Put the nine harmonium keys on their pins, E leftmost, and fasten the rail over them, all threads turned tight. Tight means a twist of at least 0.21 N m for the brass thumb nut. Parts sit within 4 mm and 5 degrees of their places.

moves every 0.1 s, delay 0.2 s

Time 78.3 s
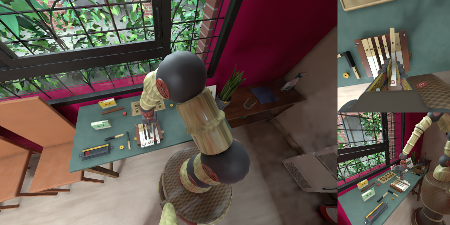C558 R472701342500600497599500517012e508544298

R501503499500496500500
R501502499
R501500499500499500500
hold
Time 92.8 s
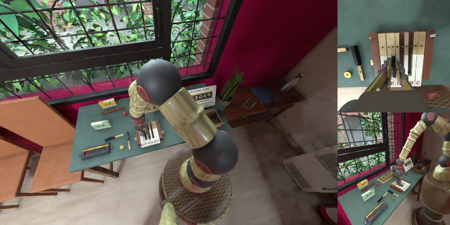C558 R456710339500600500597500525012e495551302

R501499500500500500505
hold
hold
R502498499
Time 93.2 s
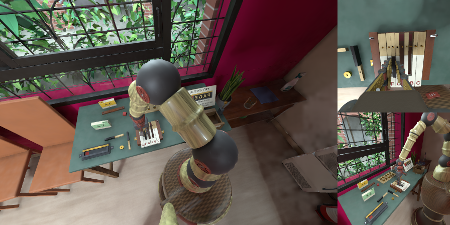C558 R456711339500600500597500525012e495551302

hold
hold
hold
hold
hold
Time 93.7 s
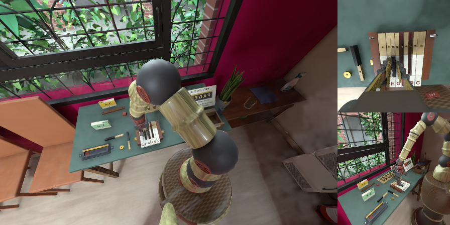C558 R457710339500600500597500525017e495551302

R501491500500500500515
R501484500500501500500
R499481500500505500500
R496485498500510500500
R486492498500514500500
R476498497500517500500
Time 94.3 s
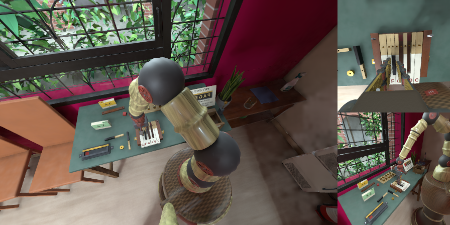C558 R456706339500600500597500522019e497548300

R466502496500522500500
R459502496500526501500
R452502495500531501500
R448503494500534501500
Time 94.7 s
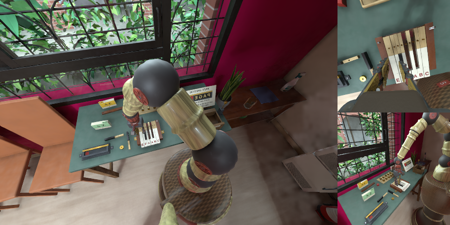C558 R447705338501600500600499499032e493549299

R446503494500535501500
R445504494500535501500
R445503494500535501500
R447503494500535501500
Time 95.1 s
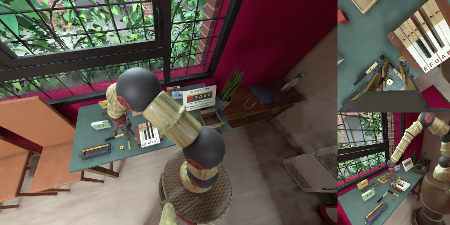C558 R427707336501600500590499455032e481555300

R451502495500532502500
R456502495500529502500
R464501496500524501500
R472501497500519501500
